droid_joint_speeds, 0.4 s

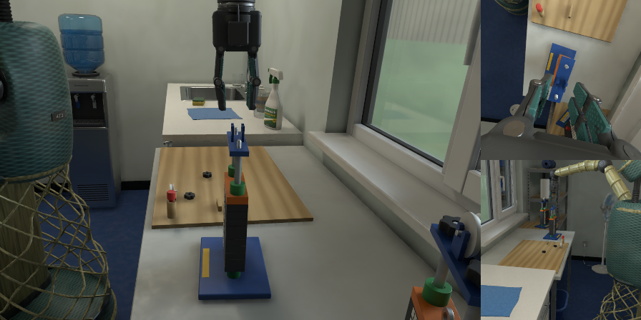R joints 142 14 9 68 -18 -73 73, 893 -336 369, 5 -1 -100, 94 34 4, 41. Torso joints 619. Base. Camera 1065 -972 494, -23 91 -35, 97 26 4

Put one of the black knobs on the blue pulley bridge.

[0.19, -0.09, 0.05, 0.57, -0.05, 0.43, 0.10, 0.64, -0.001, 0.000, 0.000, 0.000]
